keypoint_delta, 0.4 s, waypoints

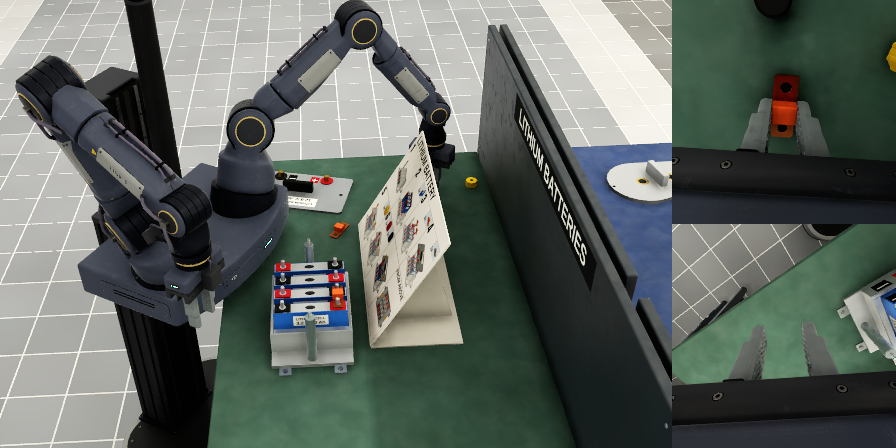R -267 976 1056, 0 100 0, 44 0 90, 33. L 213 1200 1780, 0 100 0, 90 1 -44, 22. Base. Camera 2071, -2 60 80, 100 3 0

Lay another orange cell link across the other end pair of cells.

R500500500500500500499500500 L462454489481499509520499490 B500500500
